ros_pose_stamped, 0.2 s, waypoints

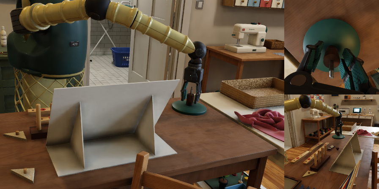R 878 202 58, 0 0 -100, -94 -35 0, 50. Camera 1692 -1020 567, -64 69 -33, 71 70 8
pose: {position: {x: 0.8785, y: 0.2021, z: 0.0579}, orientation: {x: 0.820, y: -0.572, z: 0.001, w: 0.000}}
gripper: {position: 0.0504}

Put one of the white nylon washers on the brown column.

pose: {position: {x: 0.8785, y: 0.2008, z: 0.0968}, orientation: {x: 0.823, y: -0.569, z: 0.002, w: 0.000}}
